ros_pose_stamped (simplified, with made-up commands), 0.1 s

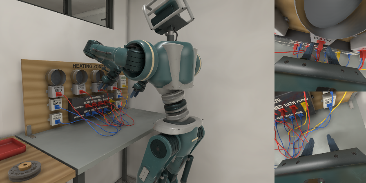R 483 -179 977, 56 11 -82, 19 -98 0, 44. L 615 29 1041, 69 12 -71, 18 -98 0, 44. Base. Camera -494 762 1188, 70 -70 -13, -71 -71 2
right_pose: {position: {x: 0.4833, y: -0.1794, z: 0.9774}, orientation: {x: -0.950, y: -0.093, z: -0.295, w: 0.030}}
right_gripper: {position: 0.0438}
left_pose: {position: {x: 0.6145, y: 0.0291, z: 1.0407}, orientation: {x: -0.921, y: -0.083, z: -0.379, w: 0.033}}
left_gripper: {position: 0.0438}
base: {forward: 0.0000, left: 0.0000, turn_left: 0.000}

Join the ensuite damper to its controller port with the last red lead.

right_pose: {position: {x: 0.4831, y: -0.1794, z: 0.9776}, orientation: {x: -0.950, y: -0.093, z: -0.296, w: 0.030}}
left_pose: {position: {x: 0.5824, y: 0.0224, z: 1.0474}, orientation: {x: -0.921, y: -0.083, z: -0.379, w: 0.034}}
base: {forward: 0.0001, left: 0.0000, turn_left: 0.000}
